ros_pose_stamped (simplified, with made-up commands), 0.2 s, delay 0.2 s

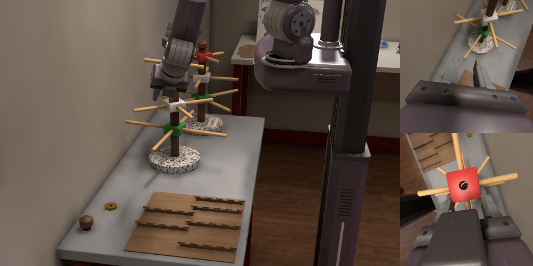R 406 -50 348, 10 48 -87, 98 -18 1, 57. L 388 217 318, 33 -62 -71, -94 -31 -17, 34. Base. Camera 70 1538 763, 15 -91 -38, -99 -17 1
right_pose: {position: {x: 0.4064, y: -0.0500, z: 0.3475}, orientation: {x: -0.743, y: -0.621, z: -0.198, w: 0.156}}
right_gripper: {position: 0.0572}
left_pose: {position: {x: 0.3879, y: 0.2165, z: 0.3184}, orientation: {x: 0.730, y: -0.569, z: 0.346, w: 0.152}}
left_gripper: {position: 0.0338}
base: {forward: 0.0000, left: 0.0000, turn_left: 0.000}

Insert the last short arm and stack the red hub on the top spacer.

right_pose: {position: {x: 0.4052, y: -0.0515, z: 0.3373}, orientation: {x: -0.744, y: -0.621, z: -0.193, w: 0.156}}
right_gripper: {position: 0.0473}
left_pose: {position: {x: 0.3877, y: 0.2166, z: 0.3185}, orientation: {x: 0.730, y: -0.569, z: 0.347, w: 0.152}}
base: {forward: -0.0001, left: 0.0002, turn_left: 0.000}
